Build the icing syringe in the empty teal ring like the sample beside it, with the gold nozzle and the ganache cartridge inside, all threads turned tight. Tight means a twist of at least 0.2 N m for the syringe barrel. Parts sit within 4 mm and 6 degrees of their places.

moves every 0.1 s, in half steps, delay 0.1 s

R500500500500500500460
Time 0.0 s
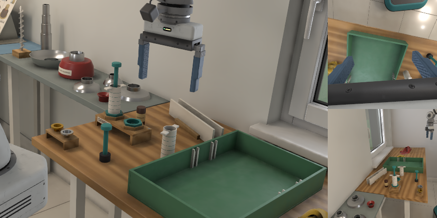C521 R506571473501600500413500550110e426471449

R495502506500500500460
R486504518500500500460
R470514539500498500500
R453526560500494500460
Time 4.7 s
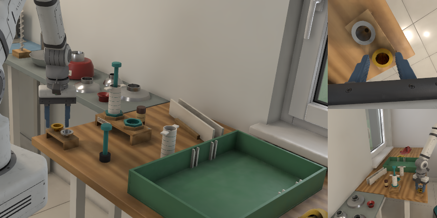C521 R427648581500600500403500475043e422514528

hold
R500494500
R500482500
R506458501
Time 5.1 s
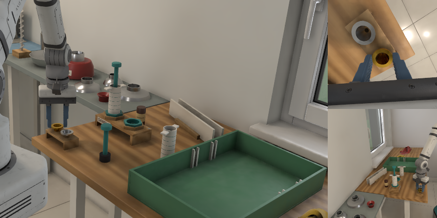C521 R427648581500600500403500475038e422514528

R515430503
R539418508
R571418516
R600430524
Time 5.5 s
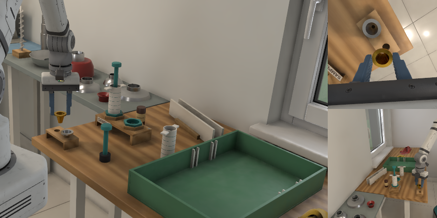C521 R433633582500600500403500474038e425505521

R615444527
R621460528500500500500
R625472530
R626486531
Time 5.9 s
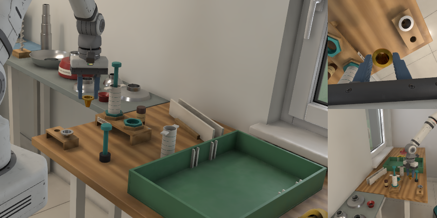C521 R453623587500600500403500475038e434505519

R626500531
R612522527
R589546520
R555554513
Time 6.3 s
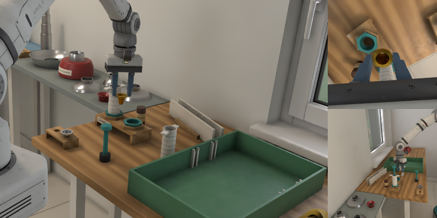C521 R481624594500600500403499474038e450518523

R523546507
R506526501
R499510498
hold
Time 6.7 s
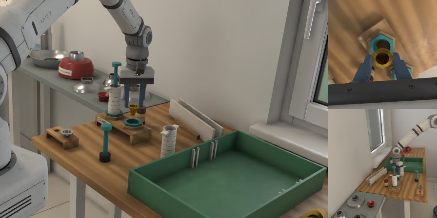C521 R486632595500600500403500474038e452523525

hold
R500512500
R502528499
R503546498
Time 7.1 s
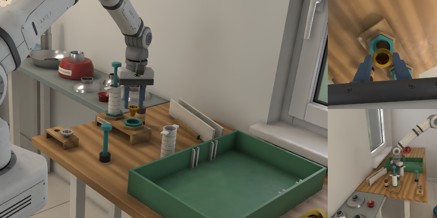C521 R486633595500600500403500474038e452524526

R502554499
R502546499
R500528500
R499512498
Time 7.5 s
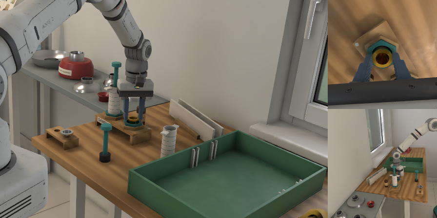C521 R487643595500600500403500475038e454529528

hold
hold
R500500500
R500500500501500502510
